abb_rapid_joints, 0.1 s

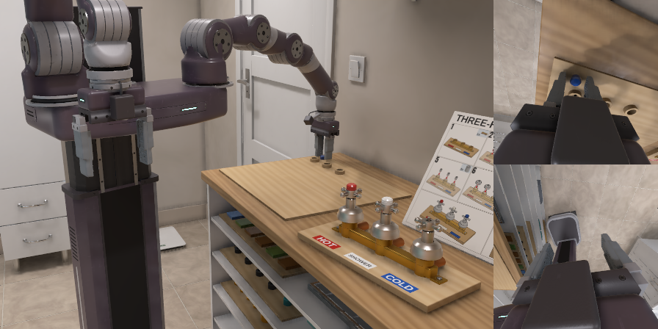R joints 4 2 35 112 0 31 -4, 357 -206 261, 0 0 -100, 0 -100 0, 94. L joints 98 84 11 35 0 51 -16, -16 725 25, 0 -1 -100, 99 -13 0, 38. Torso joints 858. Base. Camera 1103 -543 491, -74 61 -29, 64 77 -1
T_ROB_R: MoveAbsJ [3.6,1.8,34.8,112.0,0.0,31.5,-3.6], vmax, fine, tool0;
T_ROB_R: g_MoveTo 94.0;
T_ROB_L: MoveAbsJ [98.0,84.4,10.9,34.7,-0.1,50.7,-15.5], vmax, fine, tool0;
T_ROB_L: g_MoveTo 38.0;
Set_torso [857.8];
Set_base [0.0,0.0,0.0];

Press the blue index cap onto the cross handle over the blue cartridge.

T_ROB_L: MoveAbsJ [98.1,83.8,11.6,35.3,-0.2,49.5,-15.5], vmax, fine, tool0;
Set_base [-0.1,0.0,0.0];
